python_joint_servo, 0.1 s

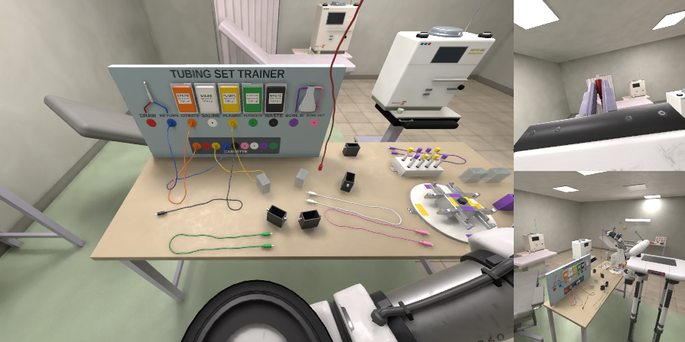R joints 79 110 -31 94 -118 46 37, 691 -183 843, 93 2 37, 1 -100 2, 11. Torso joints 681. Base. Head 0 45. Camera 252 0 625, 71 0 -71, 0 -100 0
arm.servo_j([1.375, 1.924, -0.536, 1.637, -2.051, 0.798, 0.647])
arm.gripper.move(0.011)
torso.move(0.681)
base.move(0.000, 0.000, 0.000)
head.move(0.001, 0.786)

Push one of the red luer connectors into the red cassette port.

arm.servo_j([1.369, 1.924, -0.531, 1.635, -2.054, 0.805, 0.644])
arm.gripper.move(0.000)
head.move(0.003, 0.786)
